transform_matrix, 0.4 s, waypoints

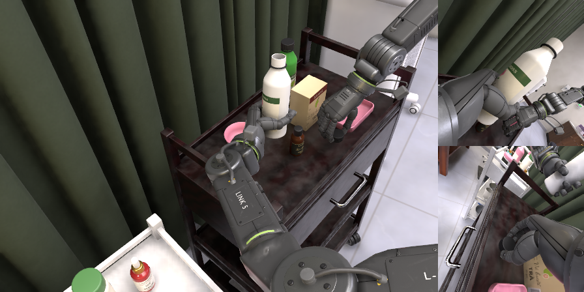R 466 -121 768, 0 0 -100, 50 87 0, 24, tips 13 21 104, 18 59 105, 4 57 105, -11 52 102, -23 54 91. L 541 -3 907, -54 -84 -4, -84 54 2, 15, tips 13 -25 102, 17 -61 105, 3 -44 103, -10 -58 102, -24 -58 91. Camera 296 541 1440, 42 -53 -73, -83 -55 -8
right matrix: -0.869 0.495 -0.002 0.466 0.495 0.869 0.002 -0.121 0.003 0.001 -1.000 0.768; gripper: 0.024; thumb: 0.013 0.021 0.104; index: 0.018 0.059 0.105; middle: 0.004 0.057 0.105; ring: -0.011 0.052 0.102; little: -0.023 0.054 0.091
left matrix: -0.006 -0.841 -0.542 0.541 -0.041 0.541 -0.840 -0.003 0.999 0.017 -0.038 0.907; gripper: 0.015; thumb: 0.013 -0.025 0.102; index: 0.017 -0.061 0.105; middle: 0.003 -0.044 0.103; ring: -0.010 -0.058 0.102; little: -0.024 -0.058 0.091

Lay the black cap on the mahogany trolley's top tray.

right matrix: -0.869 0.495 0.003 0.466 0.495 0.869 0.002 -0.121 -0.002 0.003 -1.000 0.734; gripper: 0.009; thumb: 0.014 0.037 0.100; index: 0.017 0.049 0.103; middle: 0.004 0.050 0.103
left matrix: -0.006 -0.840 -0.542 0.541 -0.041 0.542 -0.840 -0.003 0.999 0.017 -0.038 0.907; gripper: 0.001; thumb: 0.014 -0.053 0.090; index: 0.017 -0.053 0.104; middle: 0.004 -0.032 0.097; little: -0.023 -0.056 0.091
